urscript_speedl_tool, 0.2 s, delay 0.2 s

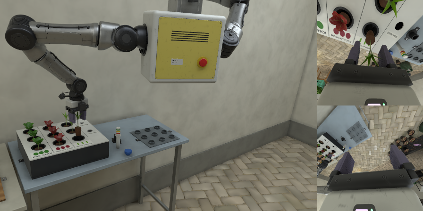R 182 2 1674, 0 100 0, 96 0 29, 94. L -368 494 1146, -1 100 1, 62 0 78, 48. Base. Camera 706, 2 33 94, 100 -7 0

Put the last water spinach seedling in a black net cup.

speedl(in_tool([0.000, 0.000, 0.000, 0.00, 0.00, 0.00]), a=5) # right
rq_move(0) # right
speedl(in_tool([0.001, 0.002, 0.122, 0.00, 0.00, 0.00]), a=5) # left
rq_move(126) # left
set_base([0.000, 0.000, 0.00])
